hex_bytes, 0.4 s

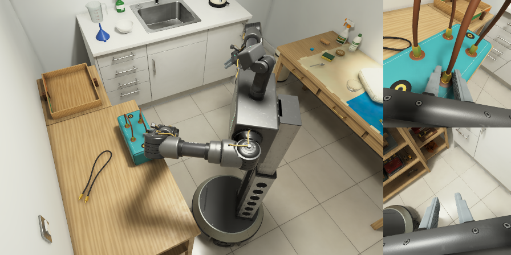R 313 1309 1641, -64 77 0, 0 0 100, 30. L -211 1284 967, -73 52 44, 51 0 86, 23. Base. Camera 1428, 3 78 62, 100 -4 0

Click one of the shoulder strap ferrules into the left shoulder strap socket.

800800800800800800B918267FE794800800800BB1800800800
